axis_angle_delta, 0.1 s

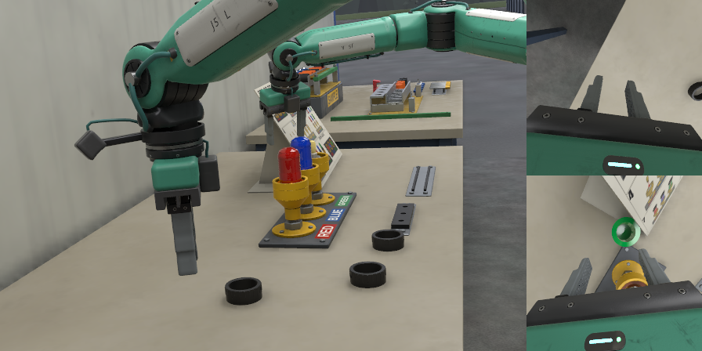R 708 -460 160, 13 -25 -96, -76 -64 7, 70. L 603 405 182, 0 1 -100, 36 -93 -1, 34. Base. Camera 297 1076 442, 29 -93 -23, -96 -28 -8

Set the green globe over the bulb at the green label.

right position: -0.2 -0.9 -1.5; rotation: -0.31 -0.26 -0.91 9.3
left position: 0.0 0.0 0.0; rotation: -0.99 0.11 -0.07 0.1
base: 0.0 0.0 0.0
